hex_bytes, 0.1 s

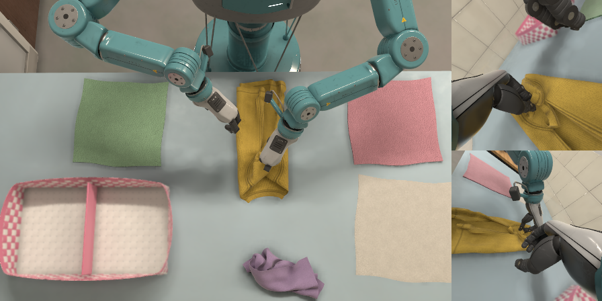R -8 1138 360, 0 100 -1, 77 0 -64, 28, tips 15 25 124, 21 69 125, 4 68 125. L 114 1225 271, -1 100 -3, 47 3 88, 0, tips 15 -38 126, 22 -51 126, 5 -49 125. Base. Camera 2042, 0 97 23, 100 0 0

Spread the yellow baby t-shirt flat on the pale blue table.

800800800800800800B478008008008008008008008008007E780B7EC86E804883FFF800800800800800800800800800800800800
